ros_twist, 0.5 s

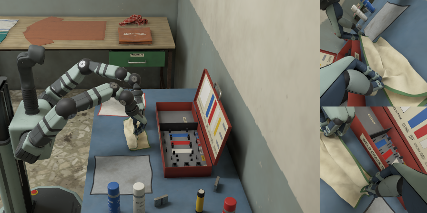R 559 -113 92, -26 -3 -97, 96 13 -26, 0, tips 12 38 104, 19 46 107, 4 34 103, -11 38 102. L 567 45 60, 0 -1 -100, -24 97 -1, 0, tips 12 -29 105, 18 -40 105, 3 -40 107, -11 -38 102. Base. Camera 528 -1606 1132, 8 85 -52, 100 -8 3

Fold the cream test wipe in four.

right_twist: {linear: {x: -0.059, y: 0.007, z: 0.047}, angular: {x: 0.00, y: 0.00, z: 0.00}}
right_gripper: {position: 0.000}
right_thumb: {thumb_x: 0.000, thumb_y: 0.000, thumb_z: 0.000}
right_index: {index_x: 0.000, index_y: 0.000, index_z: 0.000}
right_middle: {middle_x: 0.000, middle_y: 0.000, middle_z: 0.000}
right_ring: {ring_x: 0.000, ring_y: 0.000, ring_z: 0.000}
left_twist: {linear: {x: -0.081, y: 0.016, z: 0.069}, angular: {x: 0.00, y: -0.01, z: 0.09}}
left_gripper: {position: 0.000}
left_thumb: {thumb_x: 0.000, thumb_y: 0.000, thumb_z: 0.000}
left_index: {index_x: 0.000, index_y: 0.000, index_z: 0.000}
left_middle: {middle_x: 0.000, middle_y: 0.000, middle_z: 0.000}
left_ring: {ring_x: 0.000, ring_y: 0.000, ring_z: 0.000}
cmd_vel: {linear: {x: 0.000, y: 0.000}, angular: {z: 0.000}}
